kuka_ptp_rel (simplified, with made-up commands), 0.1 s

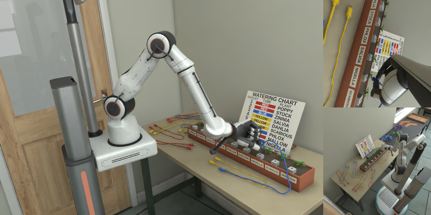R joints 44 36 121 -42 -59 -32, 620 -337 928, 66 -54 -52, 64 77 0, 0, tips 27 54 155, 26 81 156, 9 65 89, -14 62 79, -31 60 71. Torso joints 589. Base. Camera -225 -1194 1558, 36 87 -33, 91 -41 -10

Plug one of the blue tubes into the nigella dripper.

PTP_REL {A1 0.22, A2 1.08, A3 0.34, A4 3.13, A5 -3.18, A6 -3.19}
SET_thumb({thumb_x -0.1, thumb_y 2.0, thumb_z -1.0})
SET_index({index_x 0.0, index_y -2.0, index_z -1.0})
SET_little({little_x 0.1, little_y 0.0, little_z 1.5})
